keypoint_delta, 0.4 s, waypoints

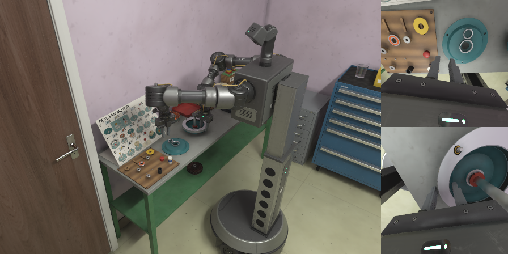R 90 1086 1637, -3 100 2, -77 -4 63, 36. L -149 988 1419, 0 100 0, 81 0 58, 23. Base. Camera 1121, 0 55 84, 100 0 0

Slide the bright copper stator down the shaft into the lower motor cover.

R498408506 L500500500 B500500500
